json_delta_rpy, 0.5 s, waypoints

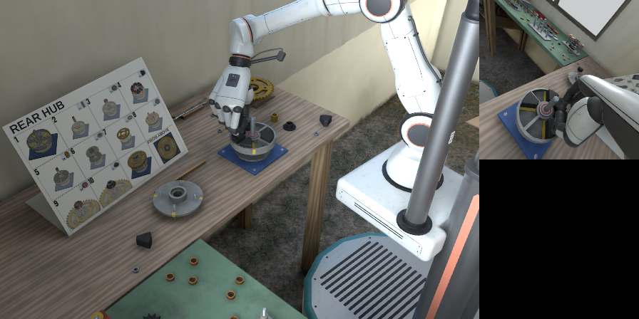R 459 311 70, -6 -3 -100, -48 88 1, 0, tips 25 59 150, 27 76 153, 9 63 90, -14 59 81, -31 59 73. Base. Camera -482 1052 957, 61 -47 -64, -62 -78 -1

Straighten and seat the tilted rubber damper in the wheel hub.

{"arm": {"position": {"x": 10.6, "y": -25.0, "z": 36.1}, "rotation": {"roll": -1.3, "pitch": 2.6, "yaw": -8.5}, "grip": 0.10, "thumb": {"thumb_x": -0.9, "thumb_y": -17.9, "thumb_z": 4.4}, "index": {"index_x": -2.3, "index_y": 15.4, "index_z": 3.4}, "middle": {"middle_x": 0.1, "middle_y": -2.9, "middle_z": 10.9}, "ring": {"ring_x": 0.7, "ring_y": -3.2, "ring_z": 10.3}, "little": {"little_x": 0.5, "little_y": -2.6, "little_z": 7.0}}, "base": {"forward": 0.4, "left": 0.1, "turn_left": 0.0}}
